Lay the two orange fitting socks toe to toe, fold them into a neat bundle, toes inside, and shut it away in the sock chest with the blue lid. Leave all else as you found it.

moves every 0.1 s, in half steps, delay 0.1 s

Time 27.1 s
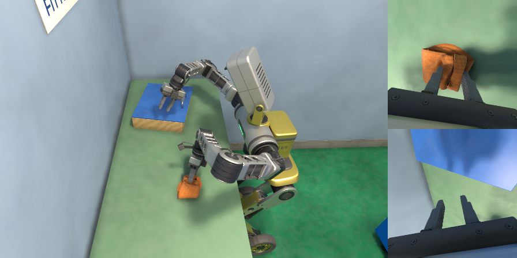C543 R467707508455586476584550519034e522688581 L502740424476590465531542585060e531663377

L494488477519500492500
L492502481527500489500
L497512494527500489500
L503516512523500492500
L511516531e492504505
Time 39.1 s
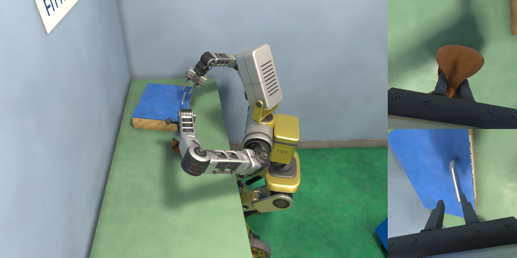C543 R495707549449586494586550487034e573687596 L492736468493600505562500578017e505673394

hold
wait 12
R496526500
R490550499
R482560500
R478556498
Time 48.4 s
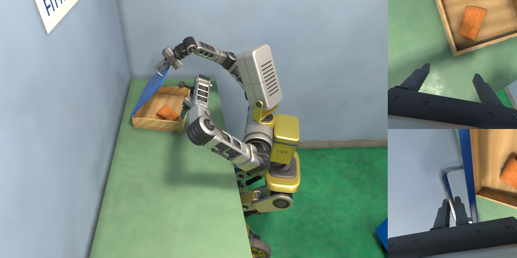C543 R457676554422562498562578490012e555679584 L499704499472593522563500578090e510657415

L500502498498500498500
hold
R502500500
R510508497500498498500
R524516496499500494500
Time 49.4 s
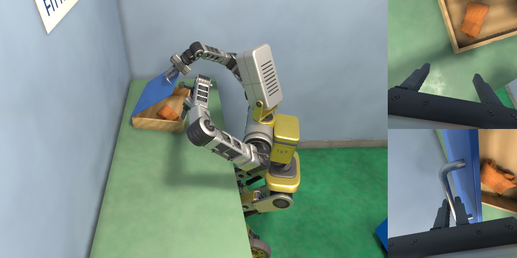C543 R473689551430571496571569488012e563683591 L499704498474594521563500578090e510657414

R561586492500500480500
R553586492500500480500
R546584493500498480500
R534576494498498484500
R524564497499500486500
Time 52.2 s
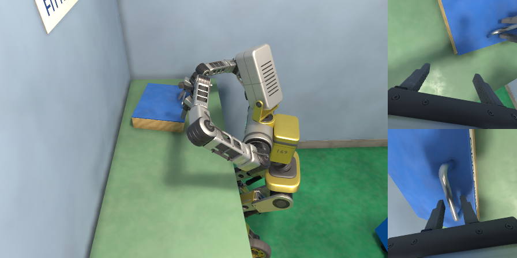C543 R490723549450586493586549487036e571694597 L499704498474594521563500578090e511657414

R500502500
R502500500
R508488501
R518470502
R534450502
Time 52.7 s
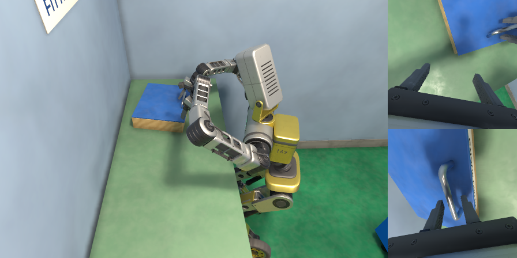C543 R492720549449586494586549487036e572693597 L499704498474594521563500578090e511657414

R548436501
R562430499
R572434496
R574440496
R566448495
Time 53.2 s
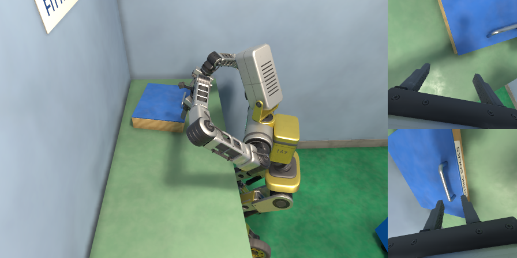C543 R508703549449586494586550487036e581689599 L499704498474594521563500578090e510657414

R542468498
R518488498
hold
hold
hold
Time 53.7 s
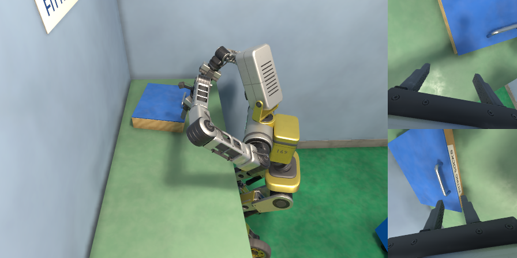C543 R514699548449586494586549487036e583687599 L499704498474594521563500578090e510657414

hold
hold
hold
hold
hold
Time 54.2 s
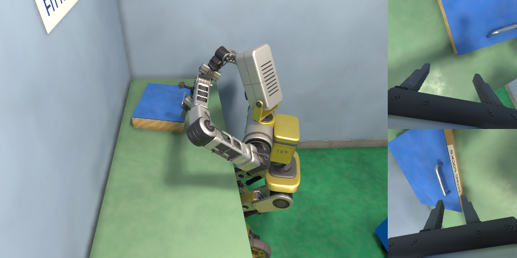C543 R514699548450586493586549487036e583687599 L499704498474594521563500578090e511657414

done
